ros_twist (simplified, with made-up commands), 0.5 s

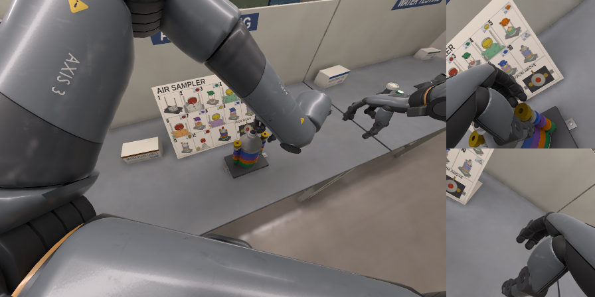R 541 -343 238, 1 0 -100, 93 37 1, 65, tips 17 6 123, 27 88 125, 6 88 125, -13 41 67. L 505 -66 171, 1 0 -100, -78 -62 -1, 35, tips 17 -21 123, 26 -73 125, 6 -73 125, -13 -40 67. Base. Camera 121 14 584, 57 12 -81, 20 -98 0

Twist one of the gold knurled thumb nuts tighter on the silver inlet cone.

right_twist: {linear: {x: 0.000, y: 0.000, z: 0.000}, angular: {x: 0.00, y: 0.00, z: 0.00}}
right_gripper: {position: 0.066}
right_thumb: {thumb_x: 0.000, thumb_y: 0.000, thumb_z: 0.000}
right_index: {index_x: 0.000, index_y: 0.000, index_z: 0.000}
right_middle: {middle_x: 0.000, middle_y: 0.000, middle_z: 0.000}
right_ring: {ring_x: 0.000, ring_y: 0.000, ring_z: 0.000}
left_twist: {linear: {x: 0.000, y: 0.000, z: 0.000}, angular: {x: 0.00, y: 0.00, z: 0.00}}
left_gripper: {position: 0.006}
left_thumb: {thumb_x: 0.000, thumb_y: -0.011, thumb_z: 0.000}
left_index: {index_x: -0.003, index_y: 0.020, index_z: -0.001}
left_middle: {middle_x: 0.000, middle_y: 0.016, middle_z: 0.000}
left_ring: {ring_x: 0.000, ring_y: 0.000, ring_z: 0.000}
cmd_vel: {linear: {x: 0.000, y: 0.000}, angular: {z: 0.000}}
